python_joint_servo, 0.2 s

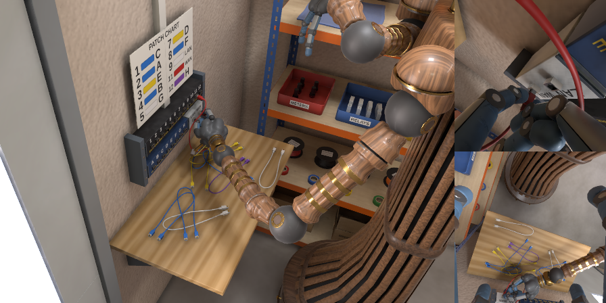R joints -72 103 59 137 -130 -112 -138, 355 -165 592, -19 15 -97, 43 90 5, 195, tips 0 -110 179, 109 0 179, 0 109 179, -109 0 179. L joints 48 42 -98 89 -33 6 -20, 777 -72 215, 60 -79 -8, 80 60 7, 0, tips 0 -21 147, 12 -5 181, 0 24 105, -13 -4 181. Torso joints 492. Base. Camera 266 1226 1254, 22 -72 -66, -94 -34 5
right.servo_j([-1.265, 1.798, 1.025, 2.392, -2.277, -1.955, -2.412])
right.gripper.move(0.195)
right.move_thumb(0.000, -0.110, 0.179)
right.move_index(0.109, 0.000, 0.179)
right.move_middle(0.000, 0.109, 0.179)
right.move_ring(-0.109, 0.000, 0.179)
left.servo_j([0.834, 0.727, -1.704, 1.551, -0.578, 0.100, -0.355])
left.gripper.move(0.000)
left.move_thumb(0.000, -0.021, 0.147)
left.move_index(0.012, -0.005, 0.181)
left.move_middle(0.000, 0.024, 0.105)
left.move_ring(-0.013, -0.004, 0.181)
torso.move(0.492)
base.move(0.000, 0.000, 0.000)

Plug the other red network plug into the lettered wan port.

right.servo_j([-1.265, 1.798, 1.024, 2.393, -2.278, -1.955, -2.412])
left.servo_j([0.832, 0.725, -1.704, 1.554, -0.578, 0.089, -0.355])
left.move_thumb(0.000, -0.026, 0.139)
left.move_index(0.004, 0.007, 0.176)
left.move_middle(0.000, 0.026, 0.112)
left.move_ring(-0.002, 0.008, 0.174)
